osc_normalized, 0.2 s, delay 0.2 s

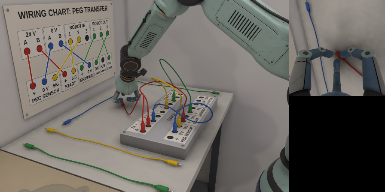R 584 -332 26, 34 -47 -82, -47 67 -58, 20, tips 0 -19 132, 15 9 132, -15 8 131. Base. Camera 139 612 436, 33 -87 -36, -94 -35 -1

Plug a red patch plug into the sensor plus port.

[0.007, 0.011, -0.014, 0.000, 0.000, 0.000, 0.68, 0.000, 0.000, 0.000, 0.000, 0.000, 0.000, 0.000, 0.000, 0.000, 0.000, 0.000, 0.000]
